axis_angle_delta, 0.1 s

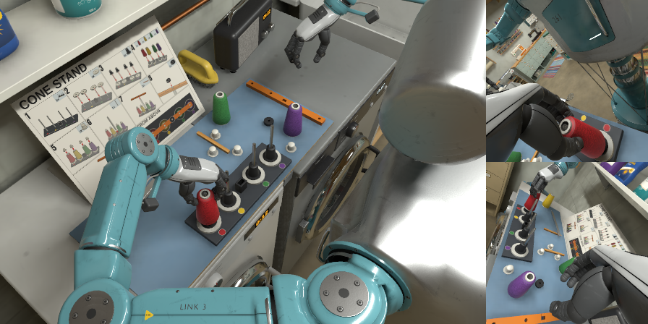R 448 -307 213, 0 0 -100, 57 82 0, 35, tips 15 22 124, 21 71 125, 4 72 125. L 414 128 138, -1 -3 -100, 50 87 -3, 31, tips 15 -25 124, 21 -71 125, 4 -71 125. Base. Camera 64 435 859, 38 -47 -79, -78 -62 0

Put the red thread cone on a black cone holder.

right position: 0.0 0.0 0.0; thumb: 0.0 0.0 0.0; middle: 0.0 0.0 0.0
left position: 0.0 0.0 -1.2; rotation: -0.04 -1.00 -0.02 0.2; gripper: 1.7; thumb: 0.1 -1.4 -0.4; index: 0.0 1.0 -0.2; middle: 0.0 0.4 -0.1
base: 0.0 0.0 0.0
